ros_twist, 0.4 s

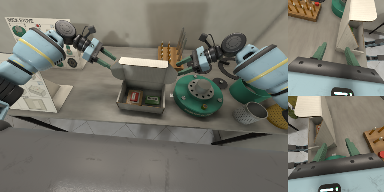R 584 -137 178, 4 77 -64, 100 -6 -1, 60. L 600 210 179, -2 -76 -65, -100 3 -1, 60. Base. Head 5 58. Camera 184 6 536, 53 4 -85, 8 -100 0

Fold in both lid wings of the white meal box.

right_twist: {linear: {x: -0.042, y: 0.063, z: 0.002}, angular: {x: 0.00, y: 0.00, z: 0.00}}
right_gripper: {position: 0.060}
left_twist: {linear: {x: -0.047, y: -0.058, z: 0.001}, angular: {x: 0.00, y: 0.00, z: 0.00}}
left_gripper: {position: 0.060}
cmd_vel: {linear: {x: 0.000, y: 0.000}, angular: {z: 0.000}}
head: {pan: 0.00, tilt: 0.00}
